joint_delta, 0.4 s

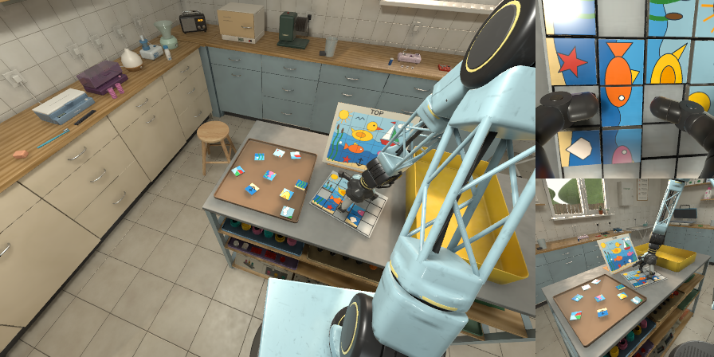R joints 16 33 5 131 51 12 -31, 584 -51 40, 20 17 -97, 85 -52 8, 50, tips 0 -38 159, 30 122 159, 0 35 162, -30 119 162. Torso joints 578. Base. Camera 15 213 844, 62 9 -78, 14 -99 0

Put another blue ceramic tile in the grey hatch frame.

R352498432453428501815501t500499499i500501499m500500500r500506495
